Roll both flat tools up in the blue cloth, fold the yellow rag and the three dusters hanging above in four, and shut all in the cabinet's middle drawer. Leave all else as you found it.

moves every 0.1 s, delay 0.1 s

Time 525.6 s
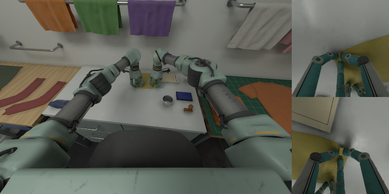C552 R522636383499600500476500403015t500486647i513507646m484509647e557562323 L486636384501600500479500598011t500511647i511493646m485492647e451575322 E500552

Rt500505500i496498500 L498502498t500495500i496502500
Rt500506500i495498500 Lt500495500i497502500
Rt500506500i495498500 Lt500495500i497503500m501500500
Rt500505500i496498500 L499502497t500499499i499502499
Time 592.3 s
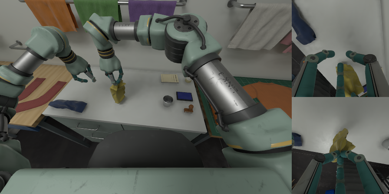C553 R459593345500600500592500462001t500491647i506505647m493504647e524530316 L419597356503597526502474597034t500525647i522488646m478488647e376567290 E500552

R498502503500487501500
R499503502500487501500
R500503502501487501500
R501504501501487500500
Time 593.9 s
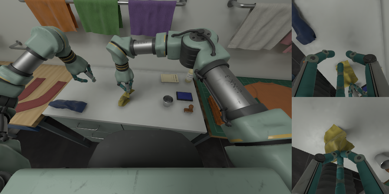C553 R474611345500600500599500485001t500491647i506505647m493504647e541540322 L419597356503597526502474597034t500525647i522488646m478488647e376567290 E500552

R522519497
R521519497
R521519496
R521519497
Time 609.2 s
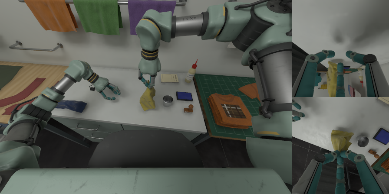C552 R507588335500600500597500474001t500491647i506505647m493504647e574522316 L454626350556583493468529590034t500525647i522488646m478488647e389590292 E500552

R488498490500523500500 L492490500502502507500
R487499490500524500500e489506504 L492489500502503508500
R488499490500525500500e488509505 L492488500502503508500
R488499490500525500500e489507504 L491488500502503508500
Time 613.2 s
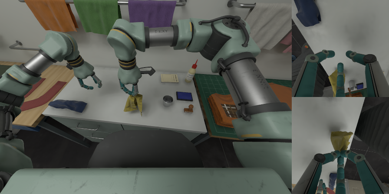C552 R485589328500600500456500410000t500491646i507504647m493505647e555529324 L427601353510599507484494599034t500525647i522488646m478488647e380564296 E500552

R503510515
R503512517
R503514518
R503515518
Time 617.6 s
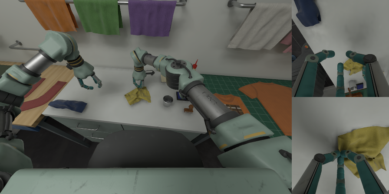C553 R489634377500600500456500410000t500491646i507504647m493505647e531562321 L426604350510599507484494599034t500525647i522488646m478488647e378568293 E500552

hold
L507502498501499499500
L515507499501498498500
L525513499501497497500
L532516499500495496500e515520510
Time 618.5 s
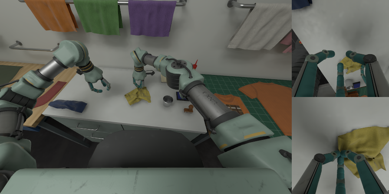C553 R489635377500600500456500410000t500491646i507504647m493505647e531563321 L438612350514599509478495597034t500525647i522488646m478488647e383575296 E500552

R502498497 L536519499501494495500
L536519499501494495500
L532516499501495496500
L526513499500496497500
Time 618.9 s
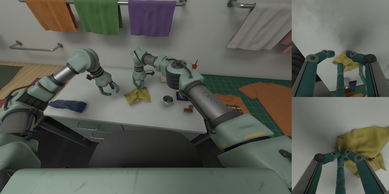C553 R489635377500600500456500410000t500491646i507504647m493505647e531563321 L449618350519598510471496596034t500525647i522488646m478488647e388581298 E500552

L516508499
L508503499500499499500
hold
hold
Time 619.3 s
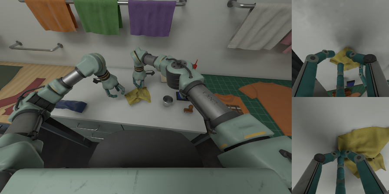C553 R489635377500600500456500410000t500491646i507504647m493505647e531563321 L456622350522597511468497595034t500525647i522488646m478488647e391584300 E500552

Rm520487485
R502498498t500510494i487493490m513491490
R502498499t500496498i501501497m499500497
R502497499t500487500i511507500m489506500
R502497499t500486501i513508501m487507501
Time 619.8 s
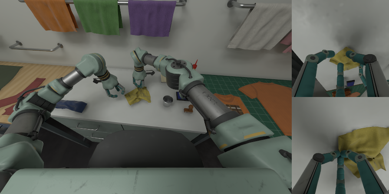C553 R489634377500600500456500410003t500489645i508504645m492505645e531563321 L456622350522597511468496595034t500525647i522488646m478488647e391584300 E500552

Rm488506502
Ri505503501m495503501
Rt500499500
hold
Rt500501500
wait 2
R502494498 L503499498500499500500t500498499i498501499m502501499
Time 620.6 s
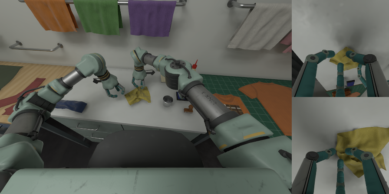C553 R489634378500600500456500410029t500478647i520511647m480512647e530563321 L456622350522597511468496595034t500525647i522488646m478488647e391584300 E500552

R503489498 L504499496499498501500t500493498i491505497m509505497
R505481498 L508499494498496502500t500498499i497501499m503501499
R507475498 L510499492498494503500t500493498i492505497m509505497
R509475497 L512500491497492504500t500500501i500500501m500500501
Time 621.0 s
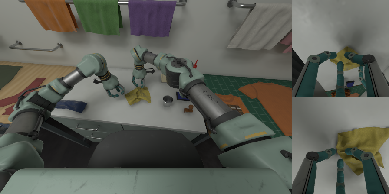C553 R490630378500600500456500410029t500478647i520511647m480512647e532560321 L457622349520597510464497593022t500520645i516491644m484491645e392583301 E500552

R510477497 L513501491497492504500t500496499i495503498m505503498
R511483495500499500500 L514501491496492504500t500504502i505497503m494497503
R513486493 L514502492496491504500i505497502m495497502
R514489490500498500500 L514502493496491504500
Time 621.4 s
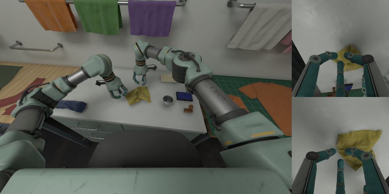C553 R493624377500600500456500410029t500478647i520511647m480512647e538555323 L461623347515599508456499590024t500521646i517490646m483490646e395581304 E500552

R516491488500498500500 L514503494496491504500
R518492485500497500500 L515503494496492503500m499499500
R519492482500497500500 L515503495496492503500
R521493479 L516505496496492504500
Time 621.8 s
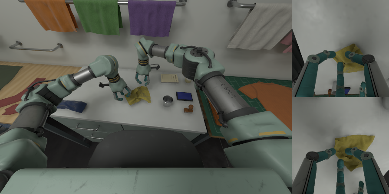C553 R498621374500600500459500409029t500478647i520511647m480512647e548552324 L466624345511599505447501585029t500522647i520489646m481489646e399579307 E500552

R522494477499497500500e535498501 L515507497497492505500e521501512
R523495475 L516509497497492505500
R524496473500497500500 L516511497497492505500
R524496472500498500500 L516512498497492505500
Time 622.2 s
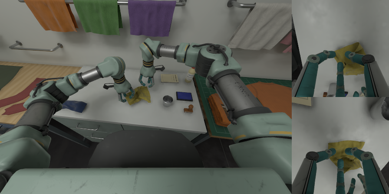C552 R509619366500600500460500408029t500478647i520511647m480512647e564549323 L474626344505600502440501580029t500522647i520489646m481489646e409578311 E500552

R523497473500498500500 L515513498498493505500
R520498477 L511511498499494504500
R515498483 L508508498499496502500
R509498489500499500500
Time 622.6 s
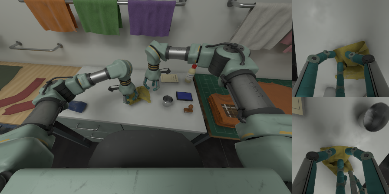C552 R515618359500600500462500407029t500478647i520511647m480512647e575548321 L478630344500600501435500576029t500522647i520489646m481489646e414578314 E500552

hold
R501499497
hold
L501499499
hold
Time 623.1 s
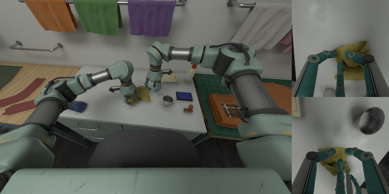C552 R516618357500600500463500407029t500478647i520511647m480512647e576548321 L478631344500600500434500575029t500522647i520489646m481489646e414579314 E500552

hold
R500499499
R499499500
hold
R499499500
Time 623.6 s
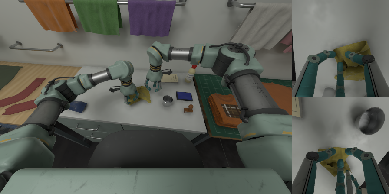C552 R516618358500600500463500407029t500478647i520511647m480512647e576548321 L478631344500600500434500575029t500522647i520489646m481489646e414579314 E500552

hold
hold
hold
L500501500
L500505501
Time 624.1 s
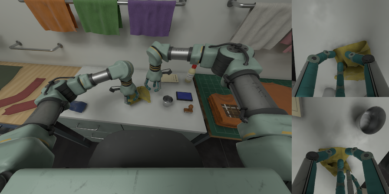C552 R516618358500600500463500407029t500478647i520511647m480512647e575548321 L478631344500600500434500575029t500522647i520489646m481489646e414579314 E500552

L501508502
L501509502
L501509501
L501509499
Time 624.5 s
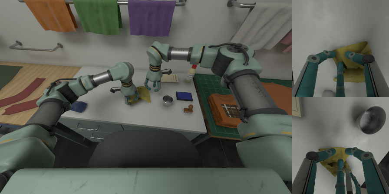C552 R516618358500600500463500407029t500478647i520511647m480512647e575548321 L479634345500600500434500575029t500522647i520489646m481489646e415581313 E500552

L501509498
L501508498
L501505498
hold
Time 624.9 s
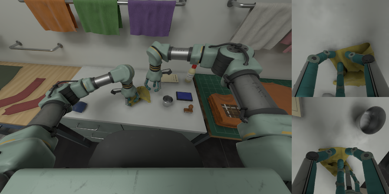C552 R516618358500600500463500407029t500478647i520511647m480512647e575548321 L479636345500600500434500575028t500522646i519489646m481489646e416583313 E500552

hold
hold
Lt500496500i497502500m504502500
hold
Lt500496500m504502500
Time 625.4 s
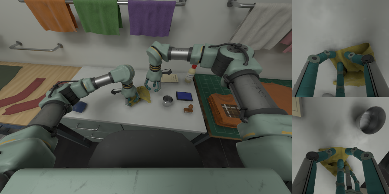C552 R516618358500600500463500407029t500478647i520511647m480512647e575548322 L479637345500600500434500575022t500518646i517490646m483490646e416583313 E500552

Lt500496501i497501501m504502501
Li497501501m503502501
Lt500496501i497501501m504503501
Lt500496500i496502500m504503500
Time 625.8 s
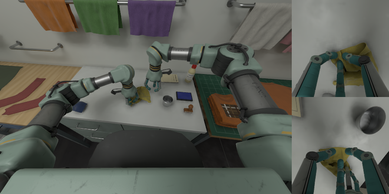C552 R516618358500600500463500407029t500478647i520511647m480512647e575548322 L479636345500600500434500575013t500513647i514492646m488493647e416583313 E500552

Lt500495500i496502500m505503500
Lt500495500i496502500m505503500
Lt500496500i497502500m504503500
Lt500495500i496502500m500501500
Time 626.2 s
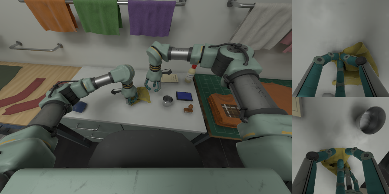C552 R516618358500600500463500407029t500478647i520511647m480512647e575548322 L479636345501600500434500575004t500509647i510494647m492495648e416583313 E500552

Lt500500499i496503500
Lt500500499i495503500
Lt500497498i498502498m503503498
Lt500492497i494503496m508505496
Lt500489495i490505493m512507493
Li490506494
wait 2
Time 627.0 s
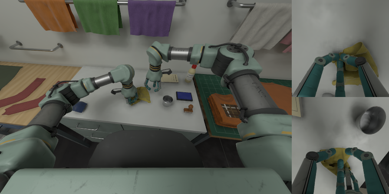C552 R516618358500600500463500407029t500478647i520511647m480512647e575548322 L479636345500600500434500575002t500508647i508494647m492494647e416583313 E500552

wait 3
Lt500486493i485510490m516510489
Lt500482490i481512486m521513485
R499501497 L498501498500502500500i480513486
R496504496 L496500499500503498500
R493507493 L494499499500505496500
R491509492 L492497499500506495500
R490510491 L491496499500507494500
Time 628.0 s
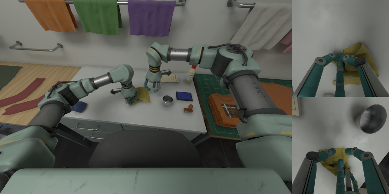C552 R514620357500600500463500407029t500478647i520511647m480512647e574549322 L478636345503600500437502578002t500507647i507494647m492494647e413584312 E500552

R491511491 L491494500500508494500
R491511491 L491494500500508494500
R491511490 L491494500500508494500
R491511490 L491494500500508494500
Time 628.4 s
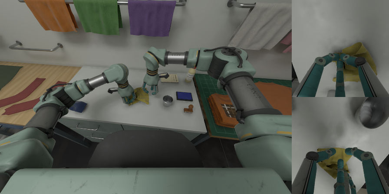C552 R511624354500600500463500407029t500478647i520511647m480512647e573552322 L475635345509600499444506583002t500507647i507494647m492494647e409585309 E500552

R491510491 L491494500501508494500
R492509492 L493494500501507495500
R494507494 L495496500500505496500
R496504496 L497497499
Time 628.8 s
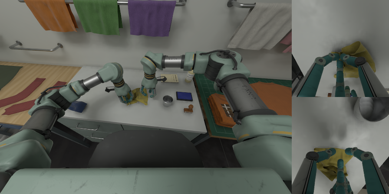C552 R508627352500600500463500407029t500478647i520511647m480512647e571554322 L473634345515599499451509587002t500507647i507494647m492494647e406586307 E500552

hold
hold
L501498499
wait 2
R499499496 L501498499501501499500
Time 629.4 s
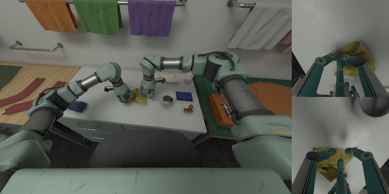C552 R507628351500600500463500407029t500478647i520511647m480512647e570555322 L472634345517599498454510588002t500507647i507494647m492494647e405586306 E500552

R496499493 L500498499501501497500
R493500489500501500500 L500498499500502495500
R490501487 L499498499500502494500e498511493
R489502486 L499498499500502493500
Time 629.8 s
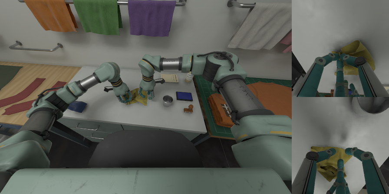C552 R506628349500600500462500407029t500478647i520511647m480512647e570555322 L472633345520598498455511589002t500507647i507494647m492494647e404587305 E500552

R490503487500501500500 L499498499500502493500
R491504488500502500500 L500498499500502492500
R492505490 L500498499500502492500
R493506492 L500498499500502492500
